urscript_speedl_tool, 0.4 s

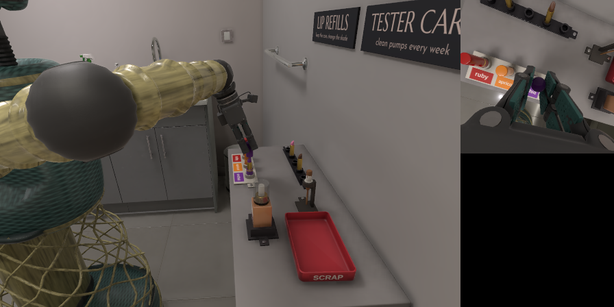R 38 347 775, 35 94 2, 8 0 -100, 21. Camera 473, -2 44 90, 100 5 0

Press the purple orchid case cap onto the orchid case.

speedl(in_tool([-0.018, 0.000, 0.047, 0.00, 0.00, 0.00]), a=5)
rq_move(255)
